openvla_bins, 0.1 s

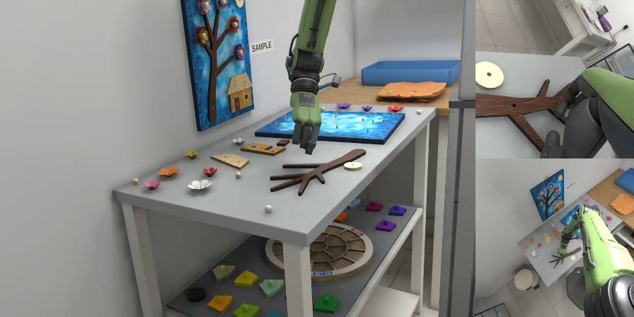R 156 -13 1055, -12 94 32, 0 32 -95, 12, tips 17 28 106, 18 66 108, 6 43 74, -10 40 66. Base. Camera 379, -10 -94 -32

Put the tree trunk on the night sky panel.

128 128 128 128 128 128 32 128 128 128 128 128 128 128 128 128 128 128 128 128 128 126
